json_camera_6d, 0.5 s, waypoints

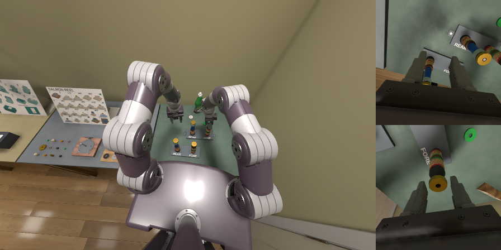R 158 -3 871, 21 53 82, 18 -85 50, 46. L -74 -29 814, 0 51 86, 99 -10 6, 46. Base. Camera 912, 0 -52 -86
{"right": {"position": [0.158, -0.003, 0.871], "rotation": [-0.962, -0.044, 0.269, 0.179, -0.847, 0.500], "gripper": 0.046}, "left": {"position": [-0.074, -0.029, 0.814], "rotation": [-0.114, -0.852, 0.510, 0.993, -0.099, 0.057], "gripper": 0.046}, "base": [0.000, 0.000, 0.000]}

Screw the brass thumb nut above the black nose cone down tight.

{"right": {"position": [0.165, -0.017, 0.847], "rotation": [-0.975, 0.200, 0.101, -0.123, -0.854, 0.505], "gripper": 0.046}, "left": {"position": [-0.074, -0.029, 0.814], "rotation": [-0.114, -0.853, 0.510, 0.993, -0.099, 0.058], "gripper": 0.046}, "base": [0.000, 0.000, 0.000]}
